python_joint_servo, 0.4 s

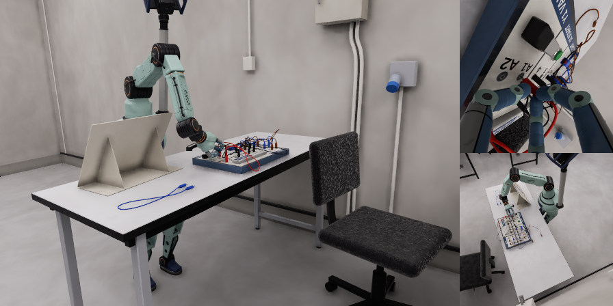R joints 15 55 93 58 70 -158, 461 68 828, -10 83 -55, -10 54 83, 6, tips 0 -17 146, 8 4 143, -7 4 143. Torso joints 278. Base. Camera 1478 -1069 1174, -62 75 -23, 77 63 -3
arm.servo_j([0.260, 0.958, 1.619, 1.011, 1.216, -2.761])
arm.gripper.move(0.006)
arm.move_thumb(0.000, -0.017, 0.146)
arm.move_index(0.008, 0.004, 0.143)
arm.move_middle(-0.007, 0.004, 0.143)
torso.move(0.278)
base.move(0.000, 0.000, 0.000)

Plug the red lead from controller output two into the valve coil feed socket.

arm.servo_j([0.217, 0.876, 1.697, 0.968, 1.041, -2.713])
arm.gripper.move(0.000)
arm.move_thumb(0.000, -0.018, 0.146)
arm.move_index(0.000, 0.002, 0.139)
arm.move_middle(0.002, 0.001, 0.138)
